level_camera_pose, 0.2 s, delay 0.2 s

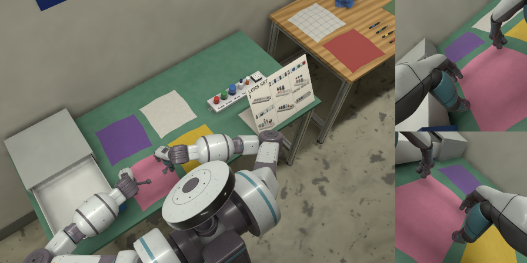R -244 1680 866, 1 100 0, -70 1 71, 70, tips 21 13 153, 30 104 155, 6 103 155. L -409 1676 750, 0 100 0, 44 0 -90, 70, tips 21 -13 153, 30 -103 155, 5 -103 155. Base. Camera 1742, -4 85 53, 100 5 0
R439920466501600500430501571070t500500500i500500500m500500500 L398919438500600500544500410070t500500500i500500500m500500500 B500500500

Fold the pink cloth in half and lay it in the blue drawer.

R439925467501600500430500571071 L398924438500600501544501410070
